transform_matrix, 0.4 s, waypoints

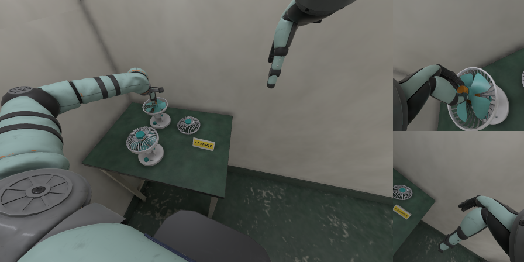R 404 -3 468, 0 0 -100, 100 0 0, 81, tips 13 -10 103, 18 89 104, 3 90 105. L 559 468 150, -1 0 -100, -85 -53 0, 16, tips 13 -25 105, 19 -53 106, 3 -53 105. Base. Camera 116 32 595, 58 26 -77, 37 -93 -4
right matrix: -0.001 1.000 -0.003 0.404 1.000 0.001 0.002 -0.003 0.002 -0.003 -1.000 0.468; gripper: 0.081; thumb: 0.013 -0.010 0.103; index: 0.018 0.089 0.104; middle: 0.003 0.090 0.105
left matrix: 0.534 -0.846 -0.005 0.559 -0.846 -0.534 0.002 0.468 -0.005 0.003 -1.000 0.150; gripper: 0.016; thumb: 0.013 -0.025 0.105; index: 0.019 -0.053 0.106; middle: 0.003 -0.053 0.105
base: 0.000 0.000 0.000

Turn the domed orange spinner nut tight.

right matrix: -0.001 1.000 -0.004 0.405 1.000 0.001 0.002 -0.003 0.002 -0.004 -1.000 0.467
left matrix: -0.223 -0.975 -0.010 0.559 -0.975 0.223 0.001 0.468 0.001 0.010 -1.000 0.145; gripper: 0.001; thumb: 0.014 -0.045 0.098; index: 0.017 -0.038 0.100; middle: 0.004 -0.048 0.103
